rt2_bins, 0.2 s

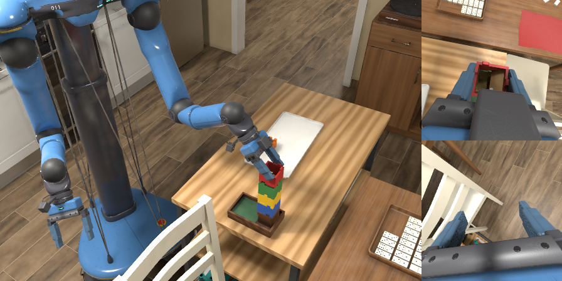R 485 -286 149, 61 -11 -79, -46 -86 -24, 94. L 688 324 270, 63 27 -73, 39 -92 0, 57. Base. Camera 1397 -328 1201, -65 39 -65, 54 84 -4

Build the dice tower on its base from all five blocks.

0 128 128 128 128 128 128 0 128 128 125 128 128 128 126 128 128 128
